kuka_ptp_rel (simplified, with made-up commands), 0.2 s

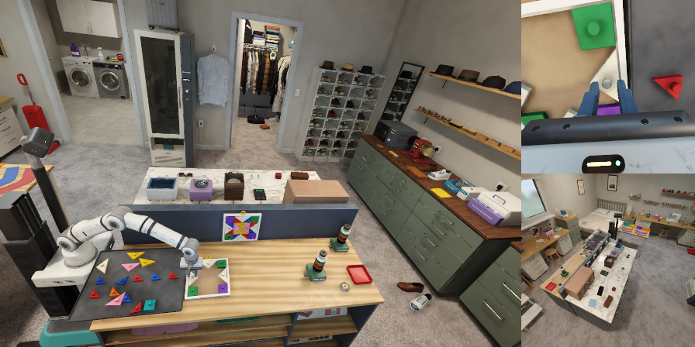R joints 19 49 62 0 70 -107, 708 -221 48, 0 1 -100, -100 3 0, 26. Torso joints 359. Base. Camera 801 -1061 1255, 20 83 -53, 98 -16 13

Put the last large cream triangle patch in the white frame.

PTP_REL {A1 0.32, A2 -4.14, A3 4.68, A4 0.34, A5 0.61, A6 6.53}
